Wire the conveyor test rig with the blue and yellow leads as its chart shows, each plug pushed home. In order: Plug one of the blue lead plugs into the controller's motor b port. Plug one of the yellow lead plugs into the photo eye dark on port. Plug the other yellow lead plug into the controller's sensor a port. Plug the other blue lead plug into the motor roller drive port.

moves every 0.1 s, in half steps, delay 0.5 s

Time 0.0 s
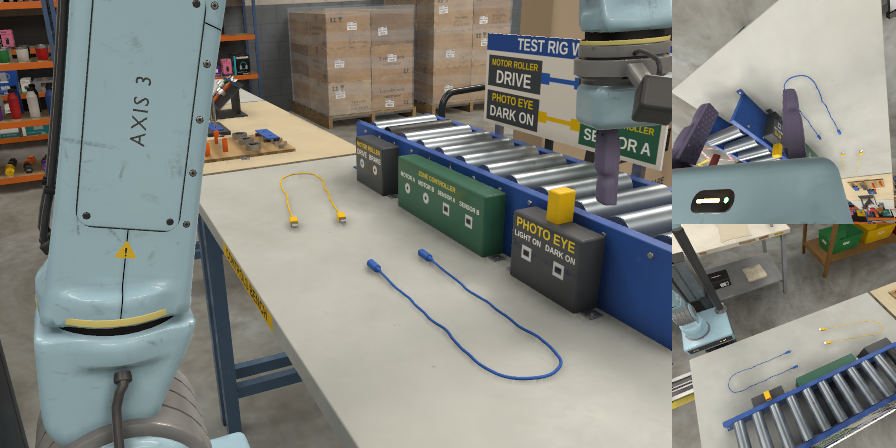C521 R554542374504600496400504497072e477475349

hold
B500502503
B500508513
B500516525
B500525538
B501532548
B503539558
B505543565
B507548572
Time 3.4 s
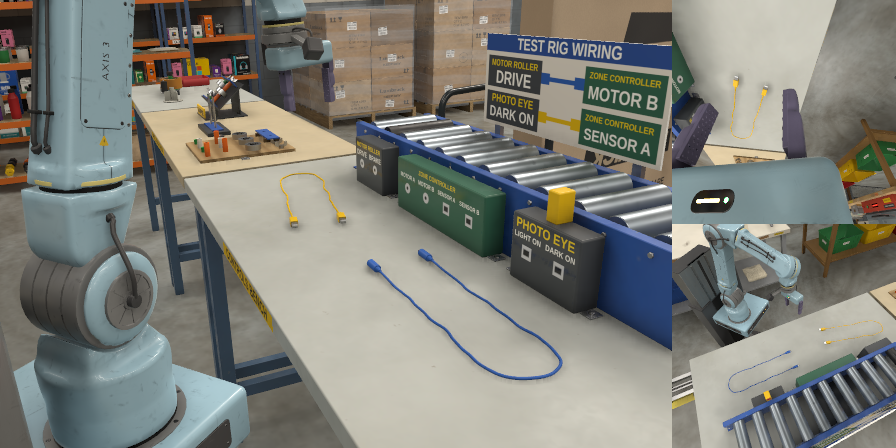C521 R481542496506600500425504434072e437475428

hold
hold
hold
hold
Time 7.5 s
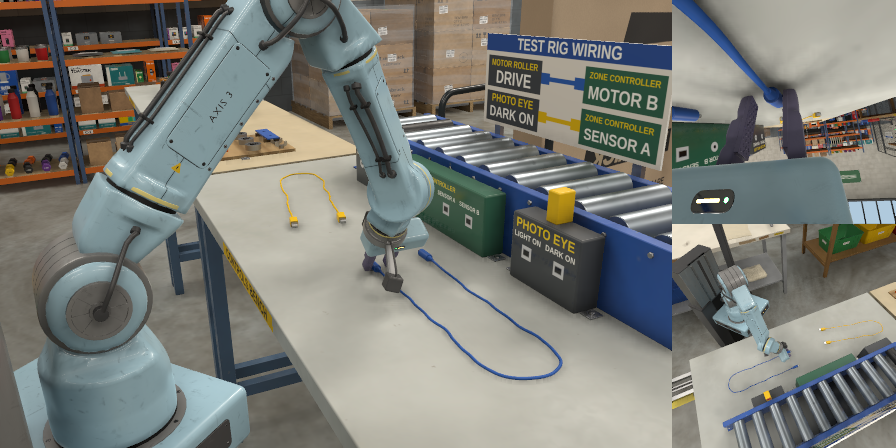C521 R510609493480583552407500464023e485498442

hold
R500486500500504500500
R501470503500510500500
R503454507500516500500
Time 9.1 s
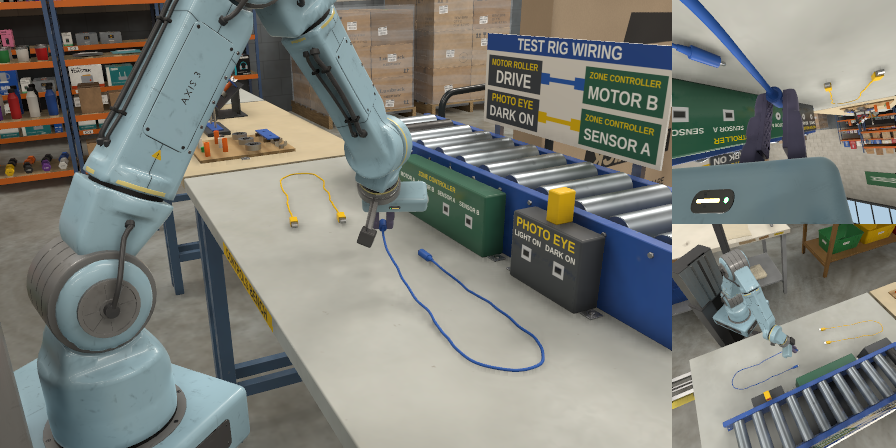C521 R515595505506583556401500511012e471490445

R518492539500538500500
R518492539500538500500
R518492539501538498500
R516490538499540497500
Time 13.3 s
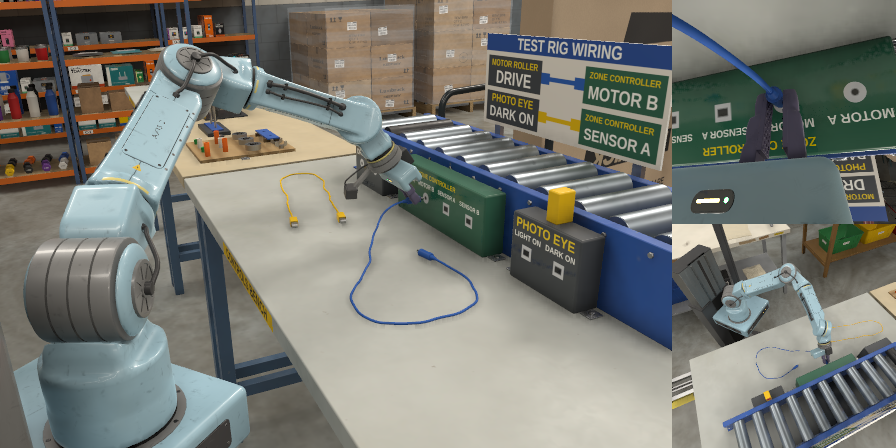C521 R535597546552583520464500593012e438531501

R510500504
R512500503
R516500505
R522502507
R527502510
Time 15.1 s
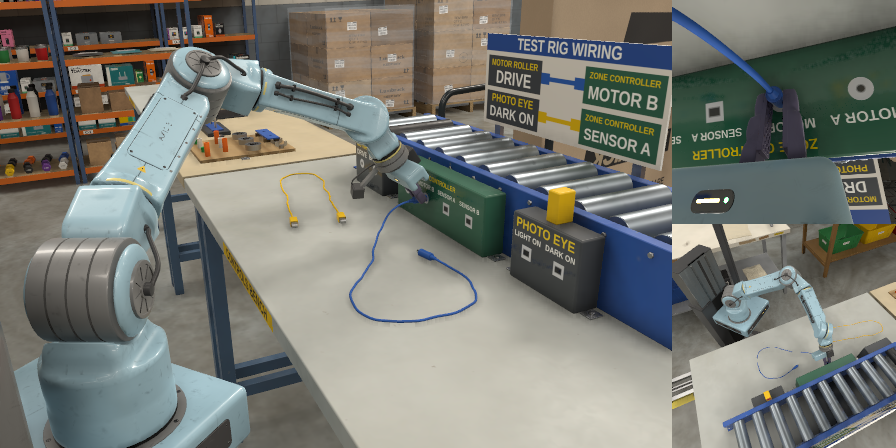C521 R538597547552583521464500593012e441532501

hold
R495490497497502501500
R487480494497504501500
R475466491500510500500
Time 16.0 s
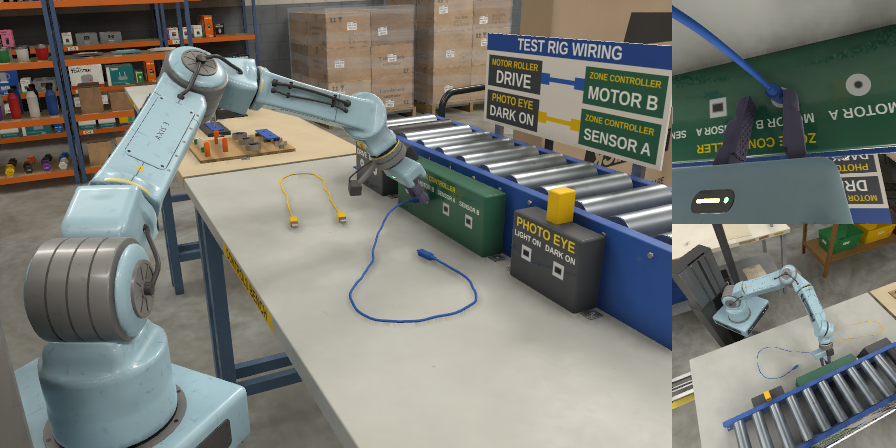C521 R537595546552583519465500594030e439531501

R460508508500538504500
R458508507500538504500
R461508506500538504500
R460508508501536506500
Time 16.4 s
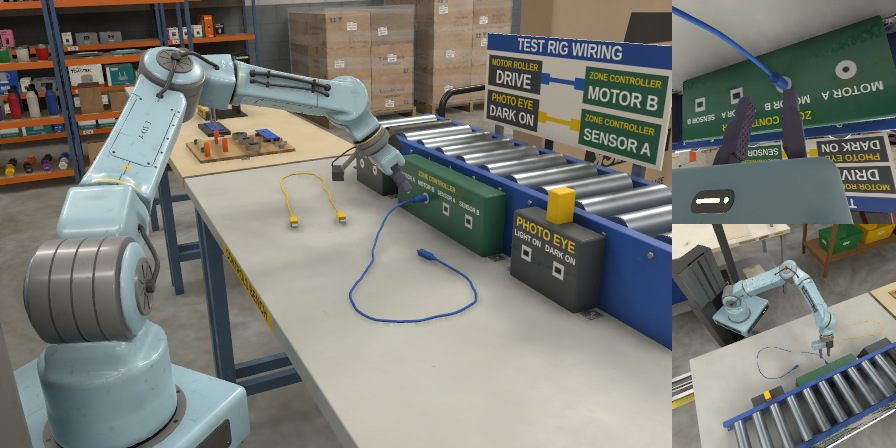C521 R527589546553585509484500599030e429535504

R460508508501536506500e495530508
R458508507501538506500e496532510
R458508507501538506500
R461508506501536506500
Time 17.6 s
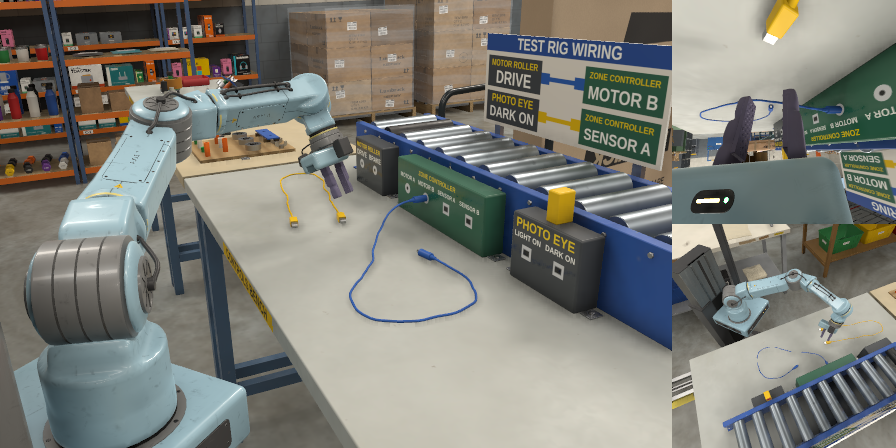C521 R501594551535590473562500579030e424551509

R458506511505538503500
R459506509505536503500
R460508508505534503500
R464506508503530502500
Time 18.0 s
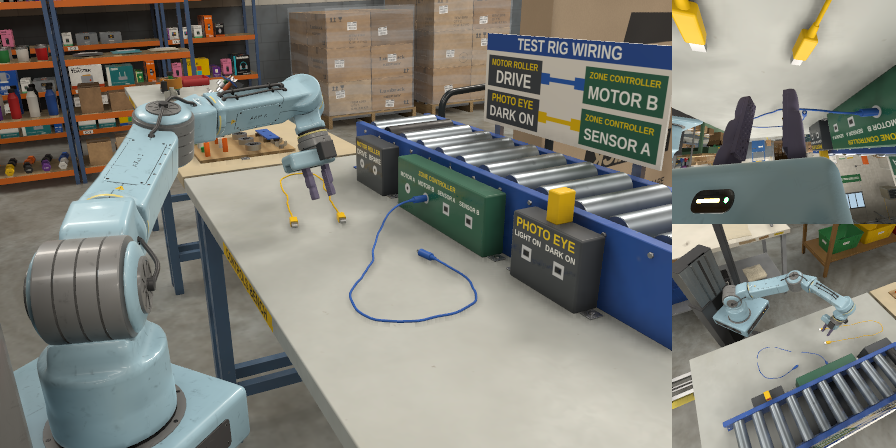C521 R492595553523592467581500558030e424553510

R474504507502522501500
R486504503502514501500
R493502500
hold
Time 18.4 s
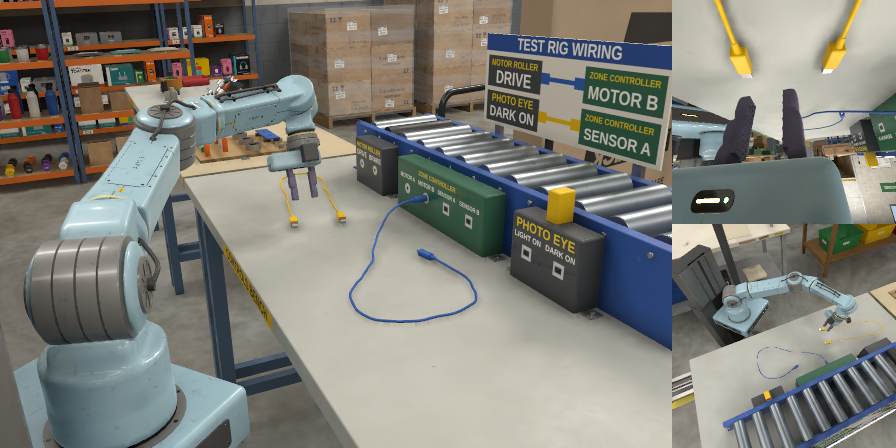C521 R483597555512593466595500533030e425555510

hold
hold
hold
R499510497e492516502
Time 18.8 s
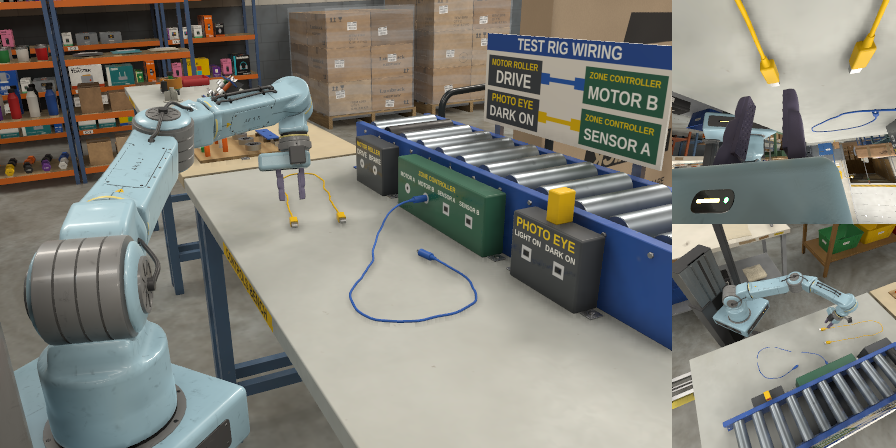C521 R477598557505594466599501516030e424555510

R500522493501500498500e482520503
R499534487e475524503
R498536485e474520500
R499534487e482522503
R499528487e485520502
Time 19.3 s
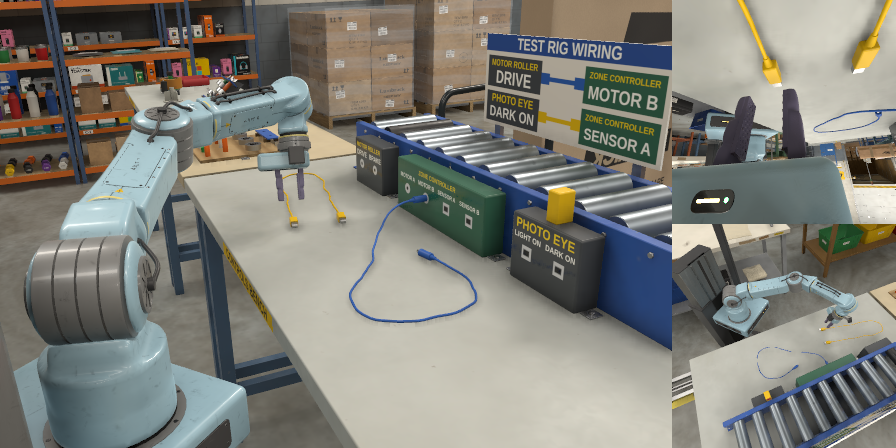C521 R477598556504594466599501515030e424555510

R499522490e487510499
R499516494e493508500
R499506497
hold
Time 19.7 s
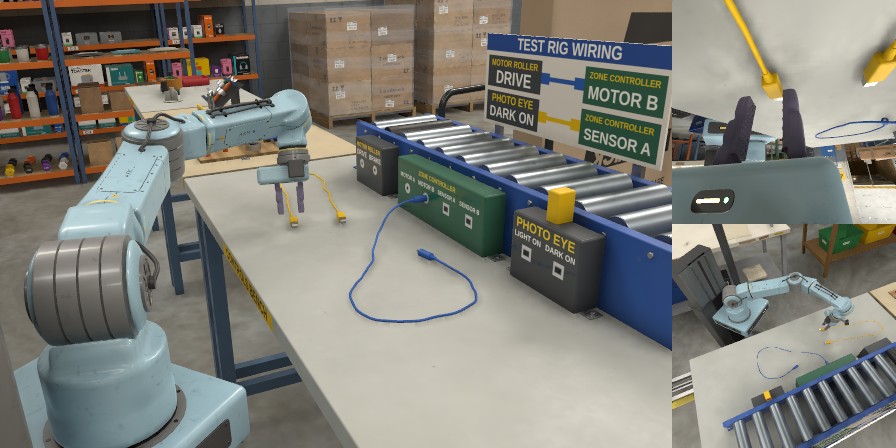C521 R476606554505594467599500515030e418561511

hold
R500500500500500500470
hold
hold
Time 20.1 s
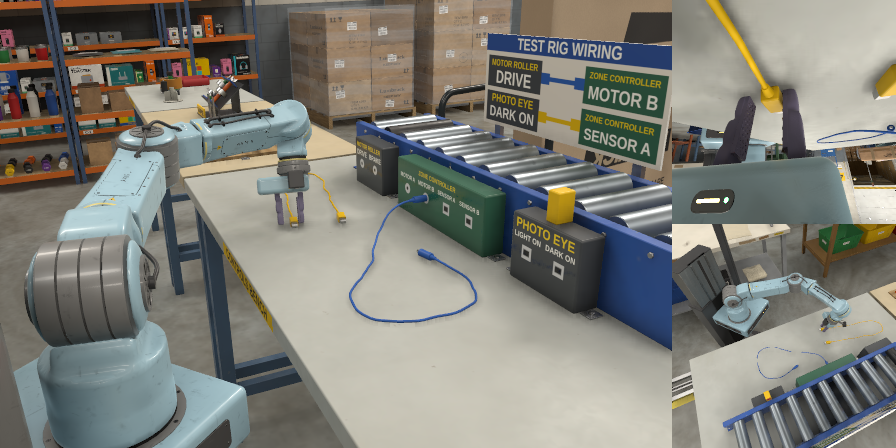C521 R476610552505594467599500515030e416563511

hold
hold
hold
hold
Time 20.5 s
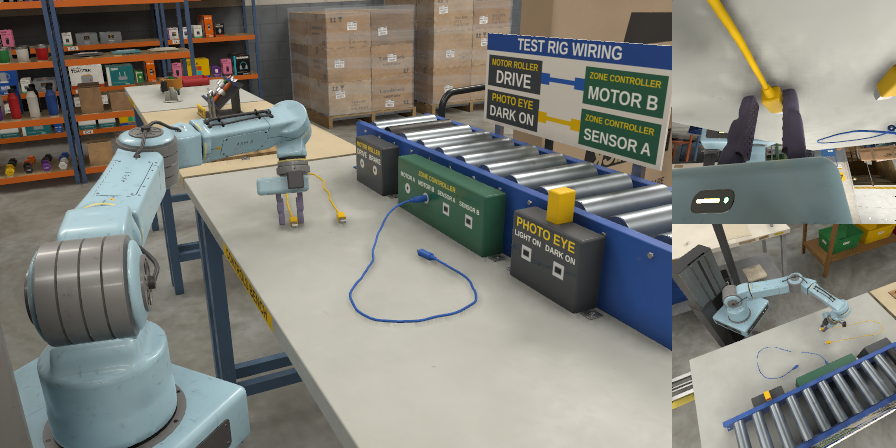C521 R476610552505594467599500515021e416563511

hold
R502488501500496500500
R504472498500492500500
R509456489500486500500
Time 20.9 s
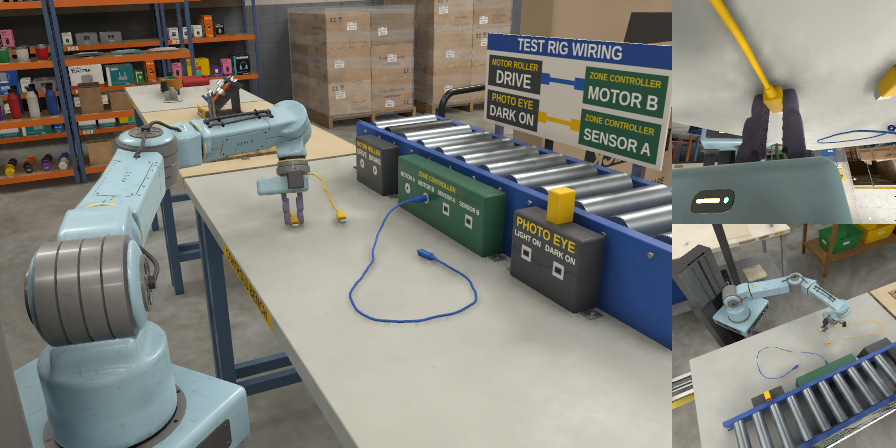C521 R476610552505594467599500515015e416563511

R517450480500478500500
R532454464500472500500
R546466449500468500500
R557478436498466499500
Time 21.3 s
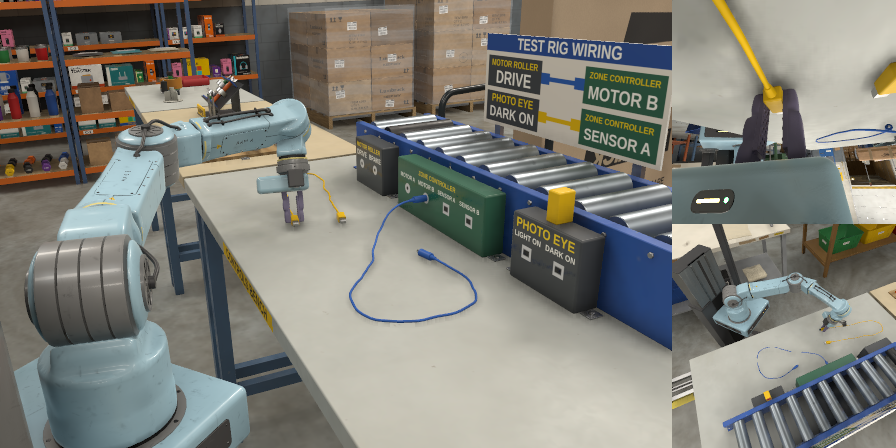C521 R476608552506594467598500517014e416563511

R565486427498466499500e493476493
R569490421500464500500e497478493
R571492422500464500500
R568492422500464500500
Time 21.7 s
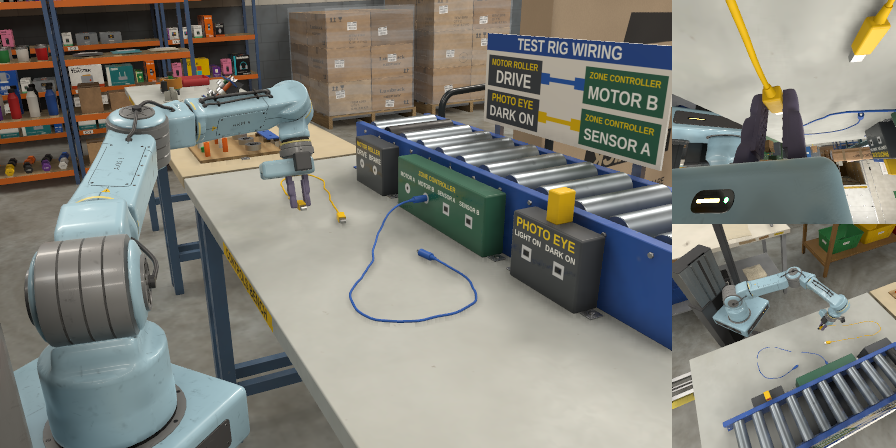C521 R483597544512594469593500538016e413552509

R571492422498462499500
R568490422498464499500
R568490422500464500500e538456488
R568490422499464502500e545454486
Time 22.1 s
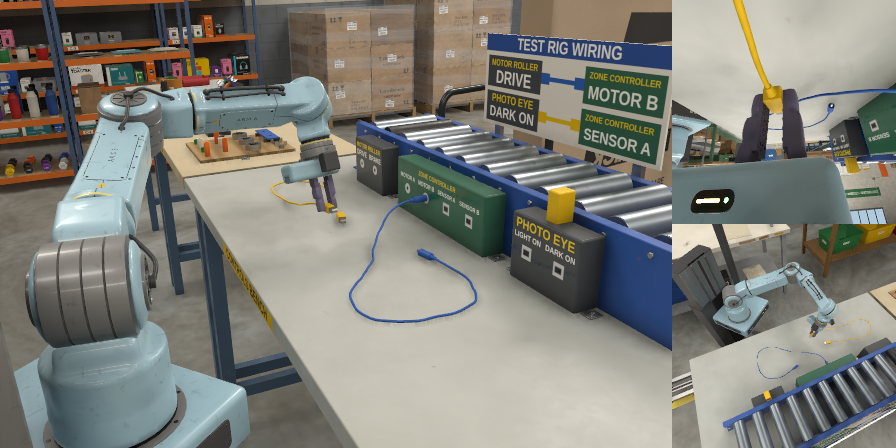C521 R495595530519594473581500558015e412548507

R570492423500464500500e551452483
R569492425500464500500
R567490424500464500500
R568490422500464500500
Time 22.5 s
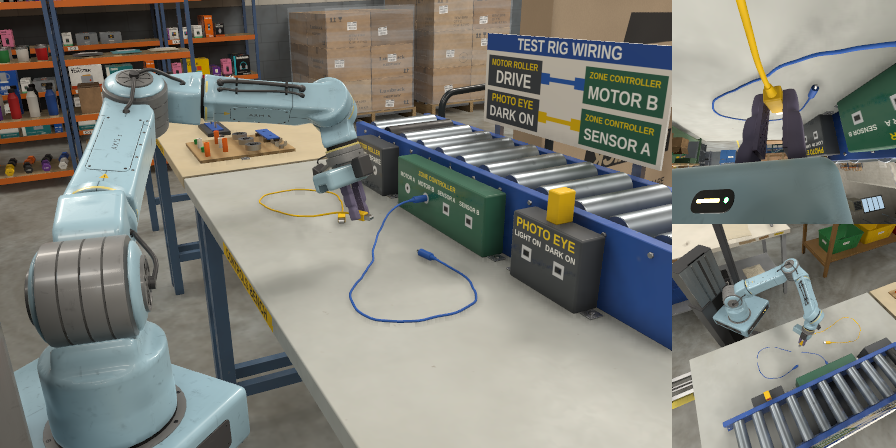C521 R510593512526594479562500578014e416539505

R568490422500464500500
R567490424500464500500e579446450
R564490425500464500500e580450444
R565492423500464500500e583452436
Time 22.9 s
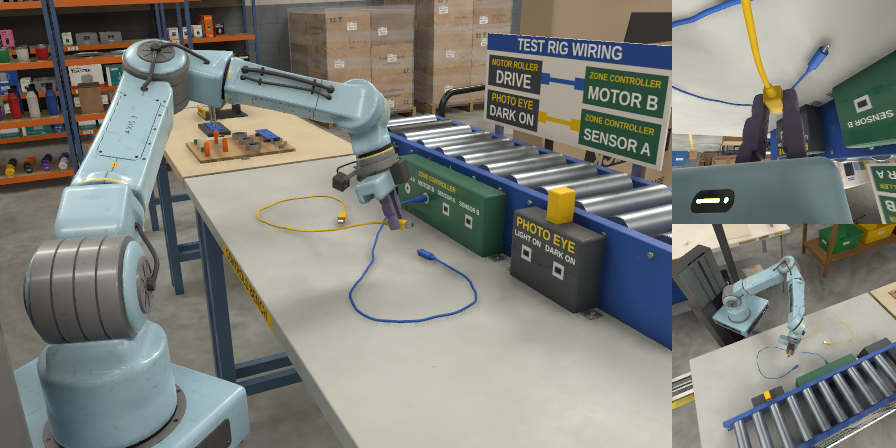C521 R525592495531594487538501592014e427528501

R567490424500464500500e584456430
R567490424500462500500e585462426
R565490423500462500500e581470424
R561492430500466500500
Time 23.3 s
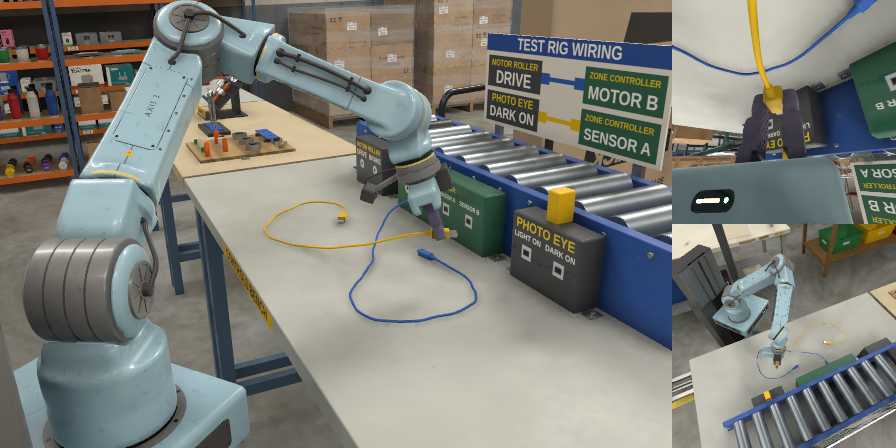C521 R539590478533594496512500599014e444515491

R553494439500472500500
R537494457500480500500
R523496472500486500500
R510498488
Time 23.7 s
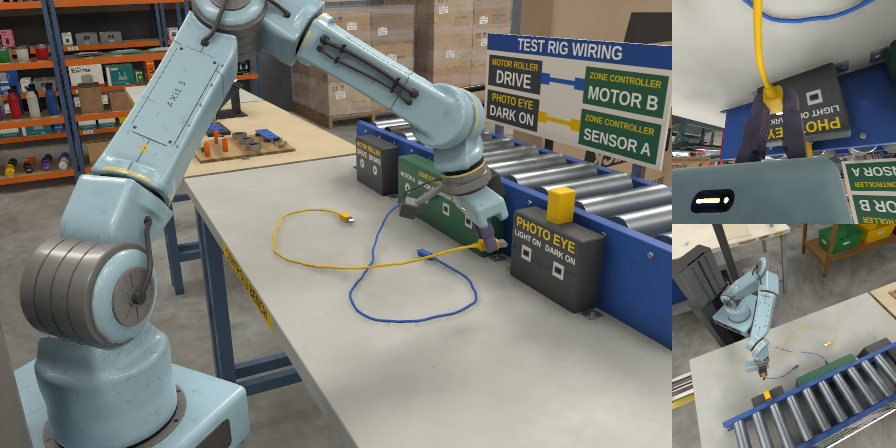C521 R554588461533594505484501599014e463505475

hold
hold
hold
hold
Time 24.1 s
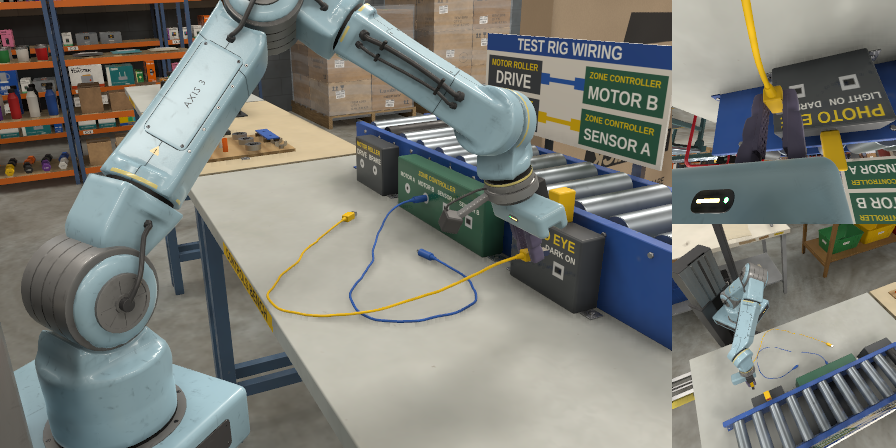C521 R563587449531594511465501594014e476502462

hold
hold
R500502500
hold
hold
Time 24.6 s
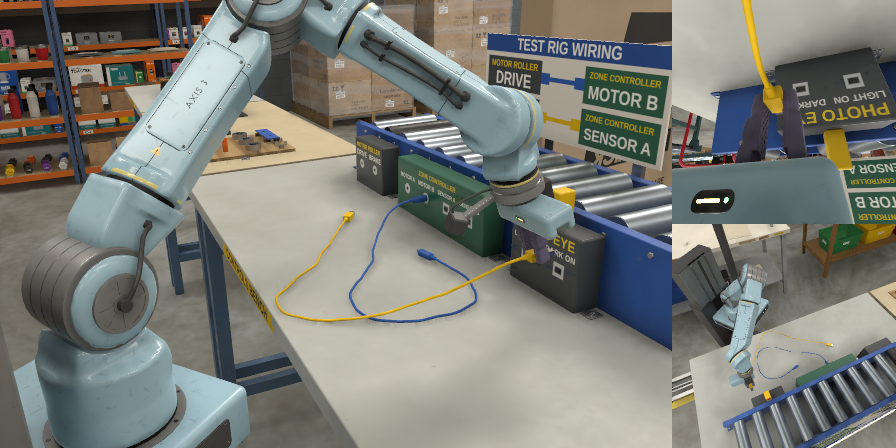C521 R564586448531594511464501593014e477502460

hold
R504516509
R508534521
R513548532500498500500
R517548532
R519534526
R517518518e513524517
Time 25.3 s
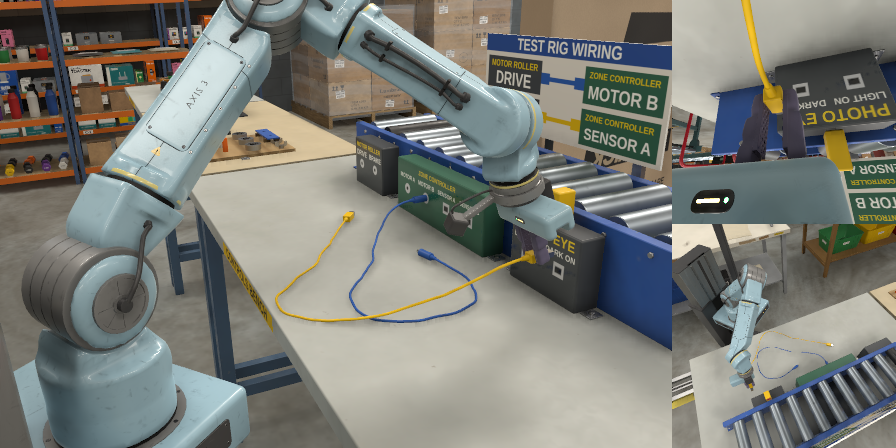C521 R564587448531594511464501593014e477502460

R509504508
hold
hold
hold
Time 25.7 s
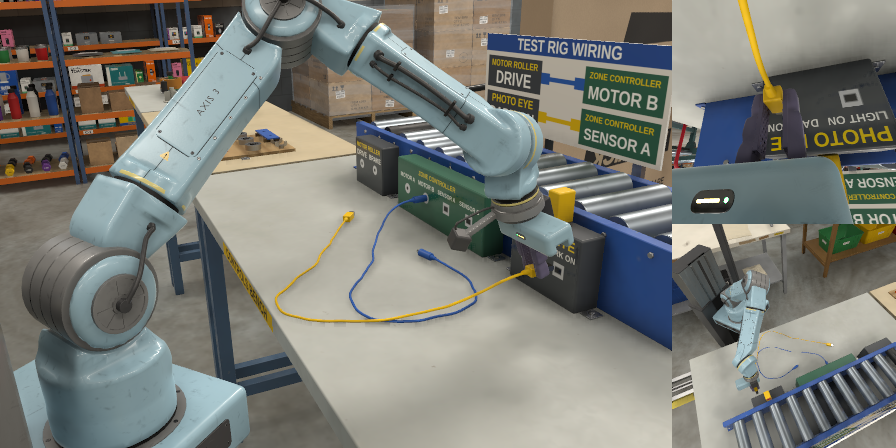C521 R567596454531594511463501593014e482508464

R504502500
R508500503
R510500504
R510500504
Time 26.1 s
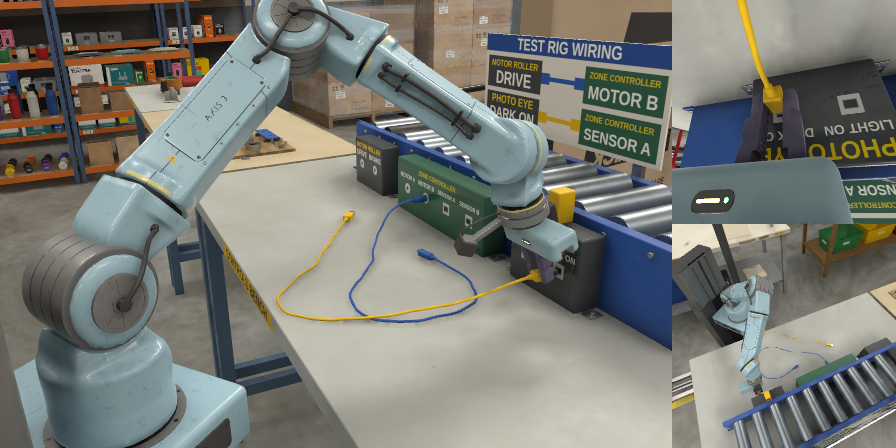C521 R569598456531594512463501593014e483511466

R514500504
R519502507
R527502510
R529502511
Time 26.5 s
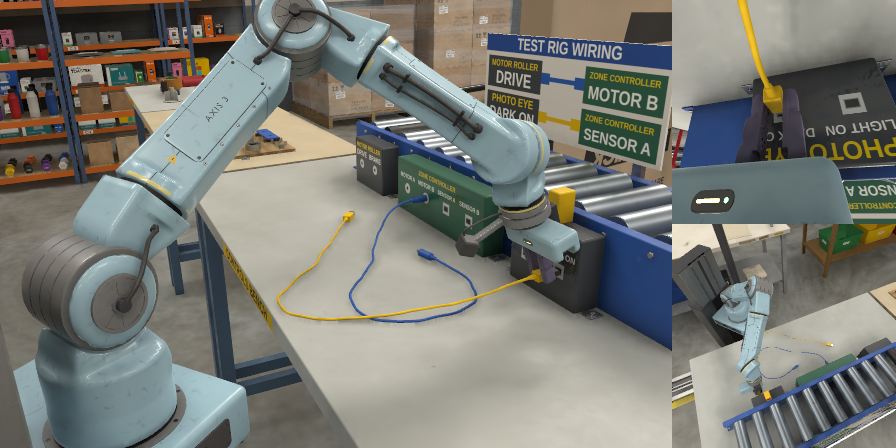C521 R570598457531594512463501593014e484512466

R527502510
hold
hold
R510502504
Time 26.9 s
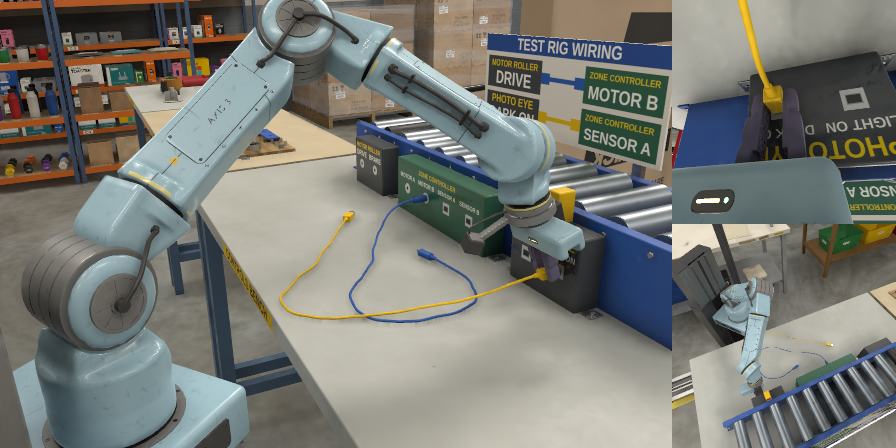C521 R572598457530595511463501593014e485513466

R500502500
R498502499
hold
hold
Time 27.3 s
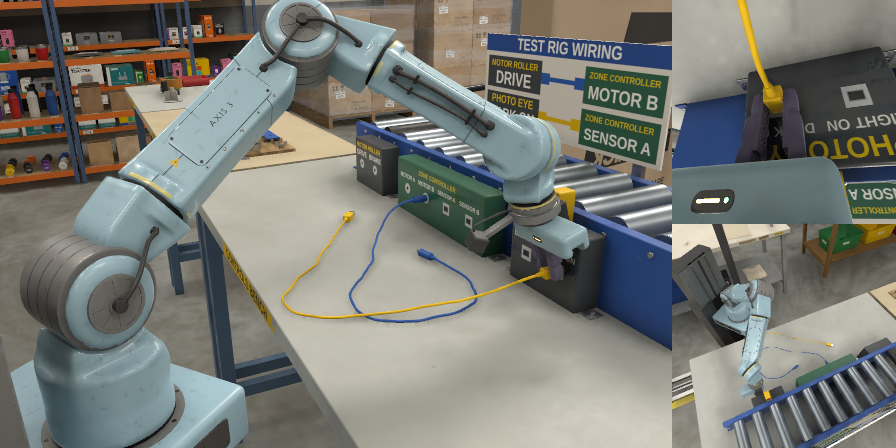C521 R573598458530595511463501593014e487515467

R497500498500500500515
hold
R499500497
hold
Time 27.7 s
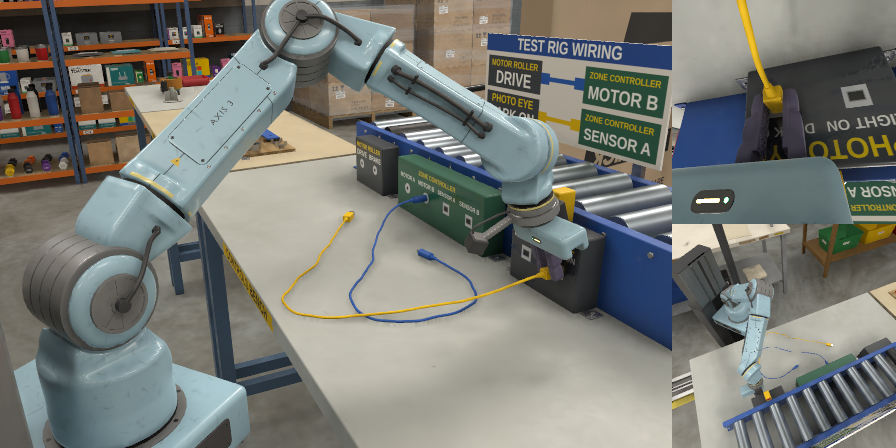C521 R573598458531594512463501593014e486514466

hold
hold
R497490498500498500500
R492478497500496500500
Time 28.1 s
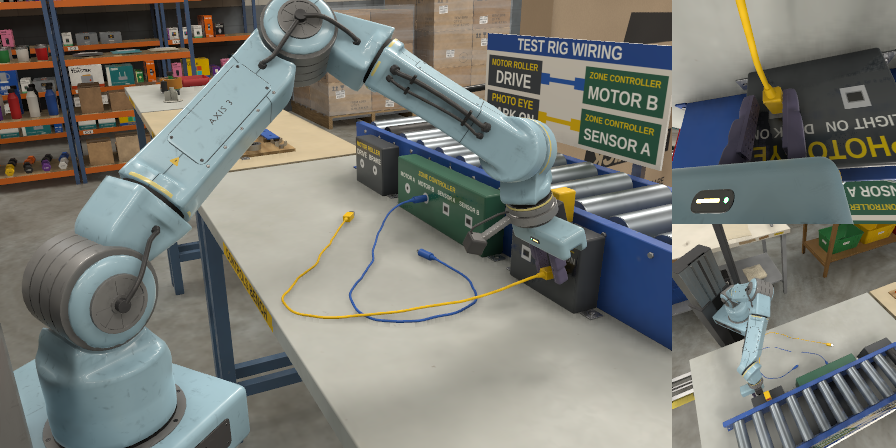C521 R573598458531594512463501593030e485514466

R481464504499492497500
R472458515500488496500
R459468535502486497500
R449484555502484497500e451474510
R440498573502480497500e447480516
R436506583503480495500
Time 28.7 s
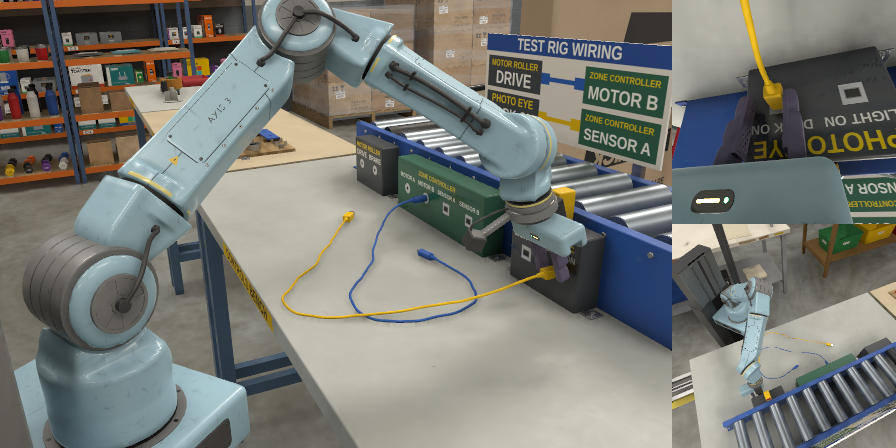C521 R572596458531594512462501592030e485512465

R435510584503480495500
R433510583503480495500
R433510583505478496500
R433510583505478496500e461492513
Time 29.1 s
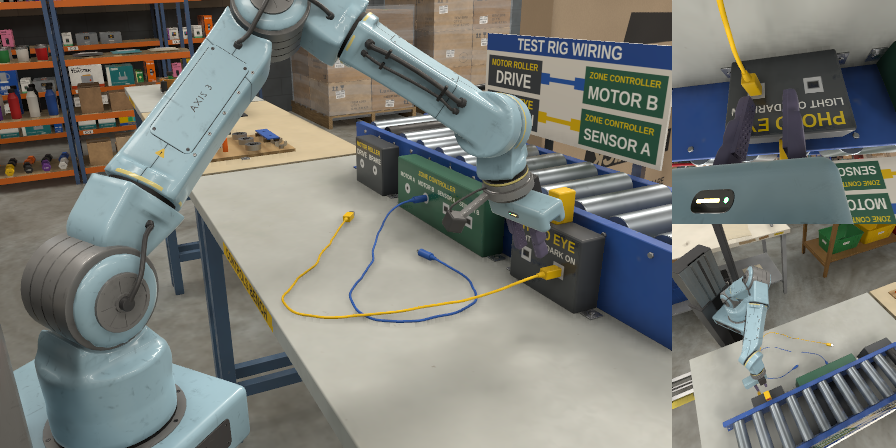C521 R564589465532593516453501588030e475505465

R433512583504480498500
R431510587504480498500
R432510585505480496500
R433510583505478496500
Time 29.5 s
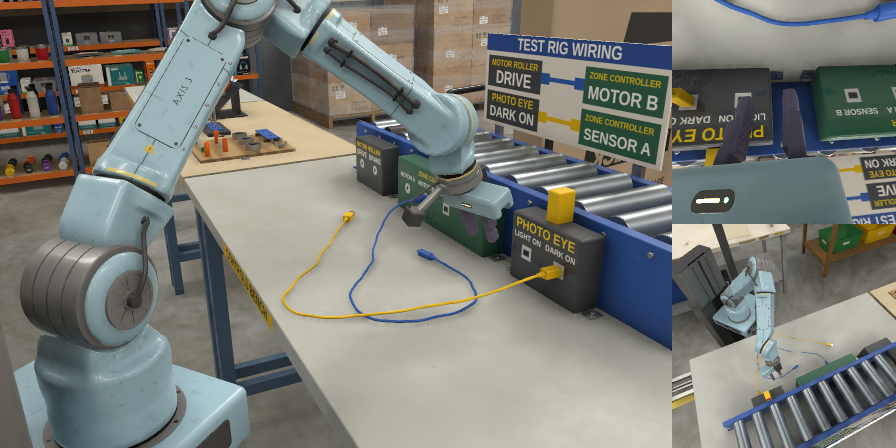C521 R550591483533591523440501580030e464500468

R434510582505478496500
R432510585507480497500e469506519
R432510585507480497500
R432510585504478498500
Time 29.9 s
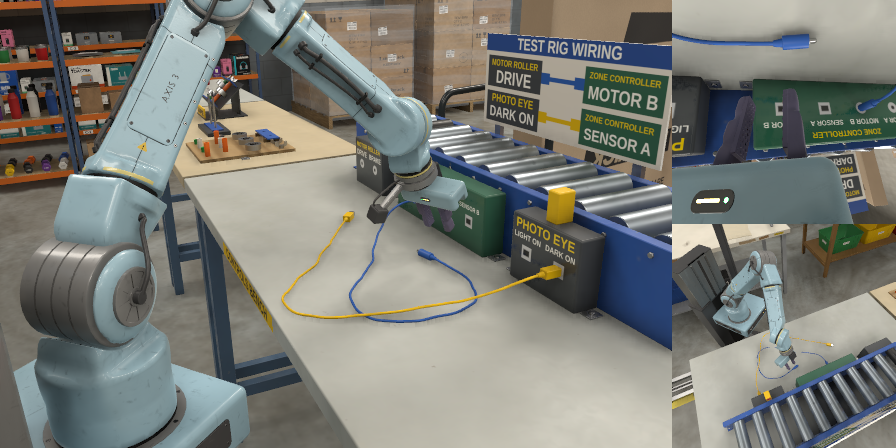C521 R535593502531590531428501569030e456499471

R433510583504480498500
R433510583507480497500
R438510577506482499500
R446506567506482499500
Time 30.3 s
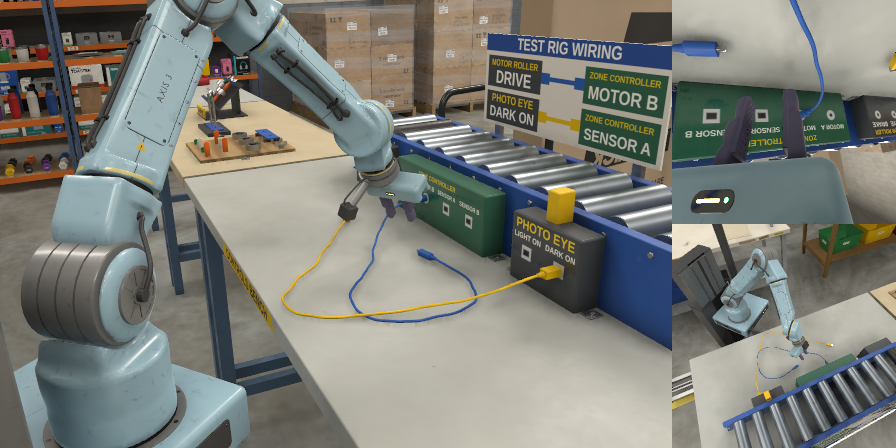C521 R521595520528588539418501557030e450499474

R459506550504488498500e485512516
R477504528503494499500e488508511
R489502514502496501500
hold
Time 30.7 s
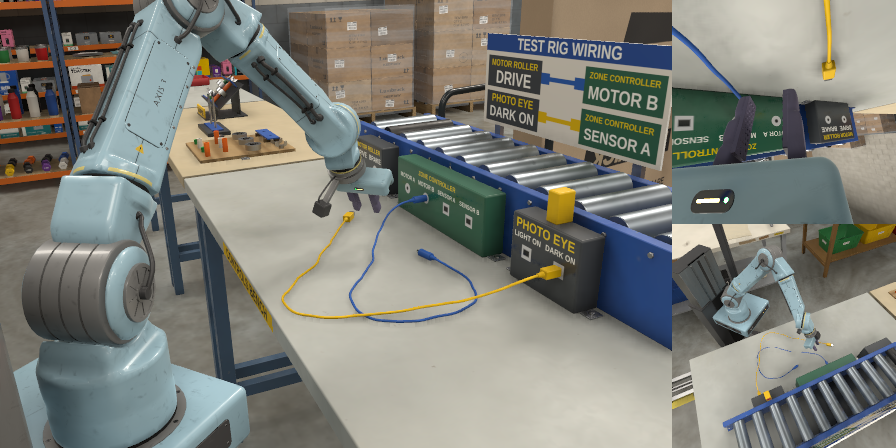C521 R507598539523586546410501543030e445502478

hold
hold
R502508504
R504518512500502500500
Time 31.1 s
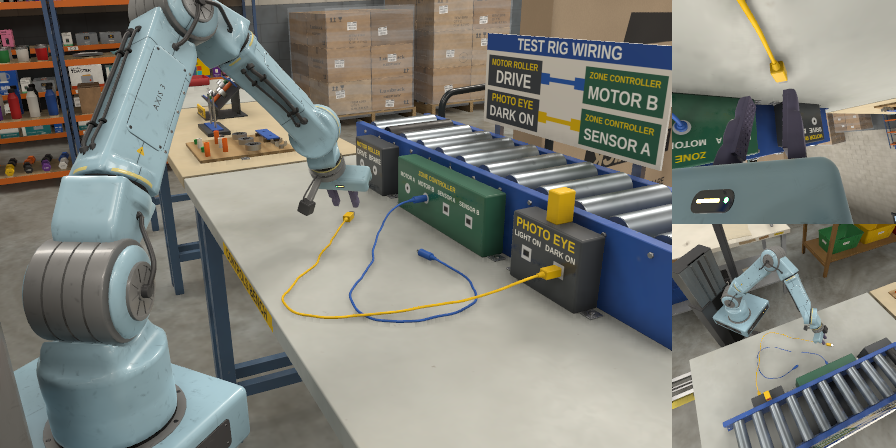C521 R498599550520584551406501535030e442504482

R507528519
R508532521
R510530518
R508526514
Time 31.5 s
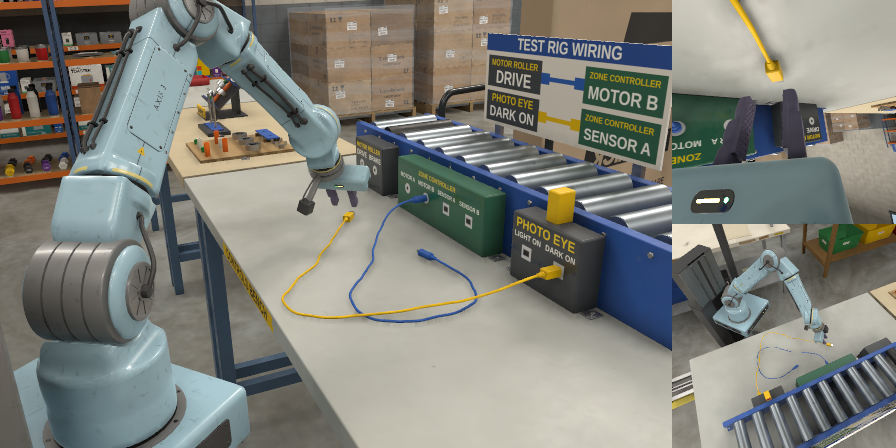C521 R498599551519584551406500534030e442505482

R507518511
R505514508
R502506504
hold
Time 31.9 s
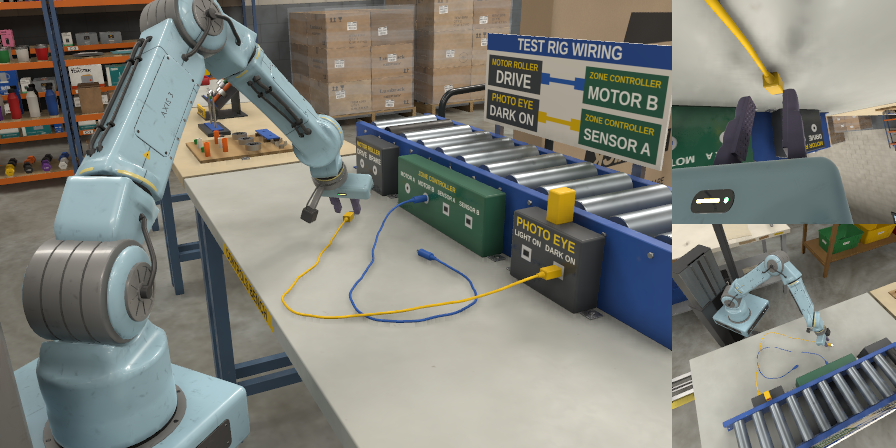C521 R499606555519584551406500535030e445510487

hold
R500500500500502500470
hold
hold
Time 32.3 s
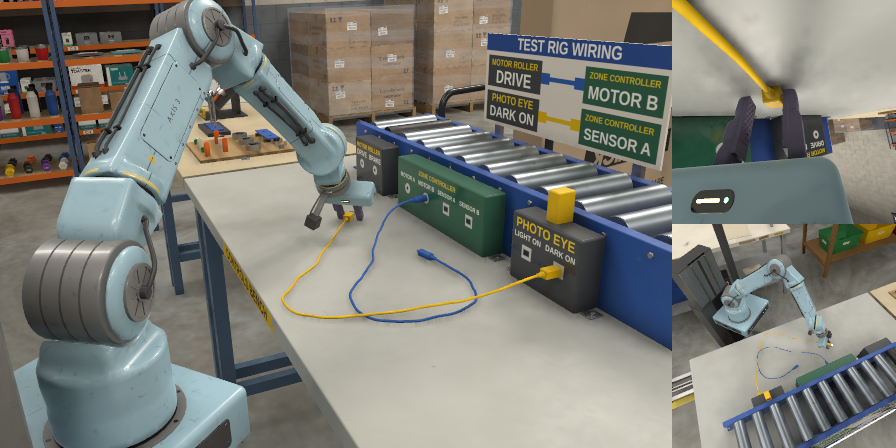C521 R500609557519584551406500535030e446513489

hold
hold
hold
hold
hold
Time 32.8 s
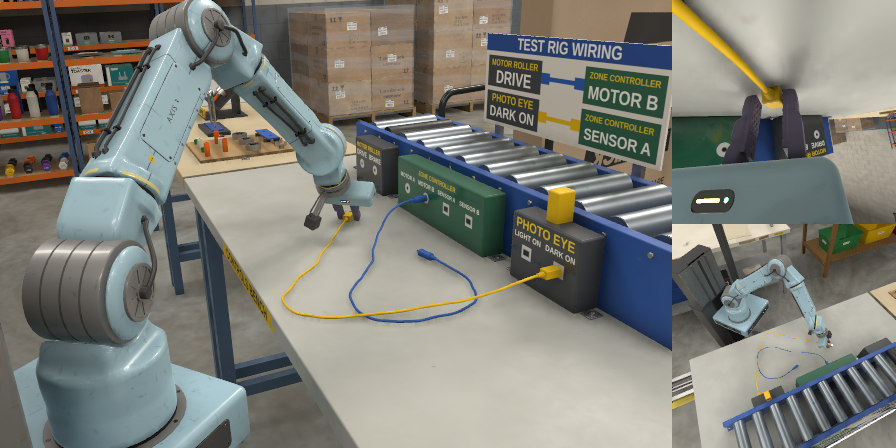C521 R501609557520584551407500536016e446513489

hold
hold
R500486500500502500500
R504472498500508500500
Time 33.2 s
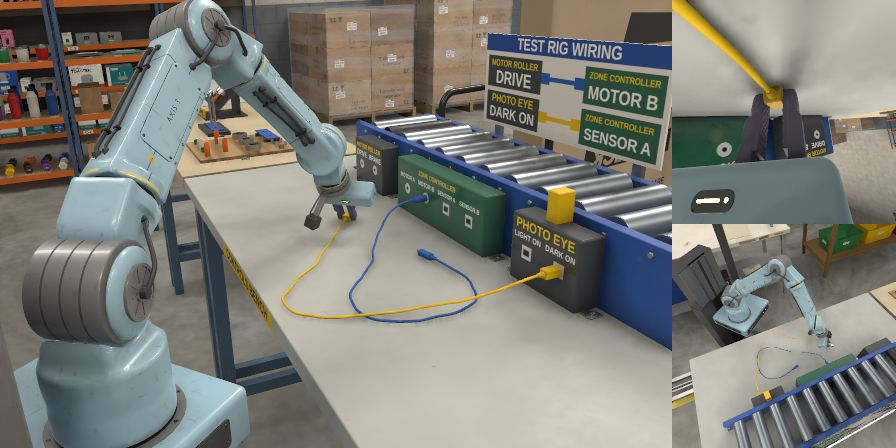C521 R501609557520584551407500536015e446513489

R510454492500516500500
R518446483500522500500
R532448468500528500500
R544460457500532500500
R555470447500534500500e479496499
